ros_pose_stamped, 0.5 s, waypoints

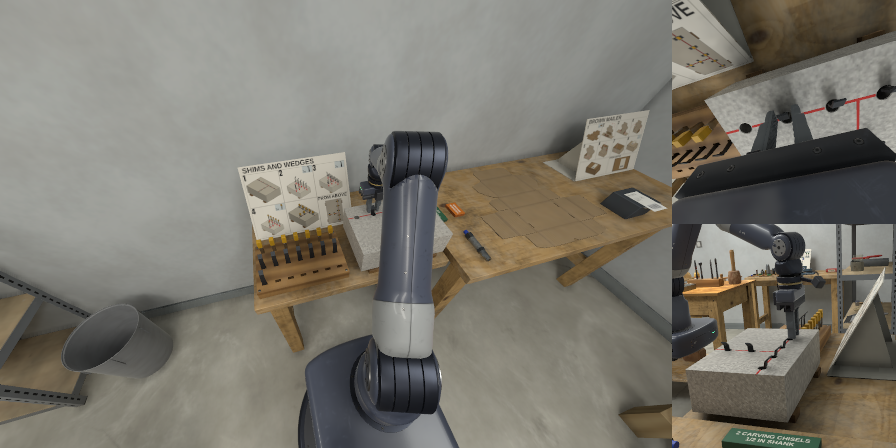R 583 -176 105, 0 0 -100, -1 -100 0, 22. Base. Camera 18 131 699, 65 -18 -74, -27 -96 0
pose: {position: {x: 0.5831, y: -0.1761, z: 0.1047}, orientation: {x: -1.000, y: 0.003, z: -0.001, w: 0.002}}
gripper: {position: 0.0224}
base: {forward: 0.0000, left: 0.0000, turn_left: 0.000}

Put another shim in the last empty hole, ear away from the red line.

pose: {position: {x: 0.5812, y: -0.1698, z: 0.1319}, orientation: {x: -1.000, y: 0.003, z: -0.002, w: 0.003}}
gripper: {position: 0.0255}
base: {forward: -0.0001, left: -0.0001, turn_left: 0.000}
